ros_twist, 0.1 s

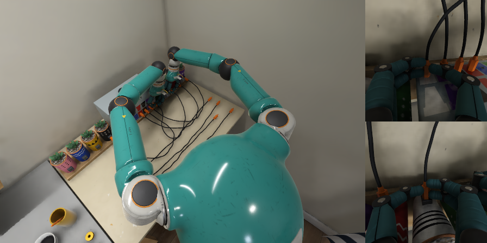R 647 -114 47, -9 19 -98, -37 91 21, 5, tips 0 -12 129, 12 8 131, -12 11 131. L 599 11 46, -1 20 -98, -32 93 20, 5, tips 0 13 130, 12 -8 131, -12 -10 131. Base. Camera -56 187 786, 52 -27 -81, -48 -87 -2

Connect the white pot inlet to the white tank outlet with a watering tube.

right_twist: {linear: {x: -0.002, y: -0.009, z: 0.000}, angular: {x: 0.00, y: 0.00, z: 0.00}}
right_gripper: {position: 0.000}
right_thumb: {thumb_x: 0.000, thumb_y: -0.100, thumb_z: 0.060}
right_index: {index_x: 0.000, index_y: 0.100, index_z: 0.040}
right_middle: {middle_x: 0.000, middle_y: 0.090, middle_z: 0.040}
left_twist: {linear: {x: -0.002, y: -0.009, z: 0.000}, angular: {x: 0.00, y: 0.00, z: 0.00}}
left_gripper: {position: 0.000}
left_thumb: {thumb_x: 0.000, thumb_y: 0.090, thumb_z: 0.050}
left_index: {index_x: 0.000, index_y: -0.090, index_z: 0.040}
left_middle: {middle_x: 0.000, middle_y: -0.090, middle_z: 0.040}
cmd_vel: {linear: {x: 0.000, y: 0.000}, angular: {z: 0.00}}
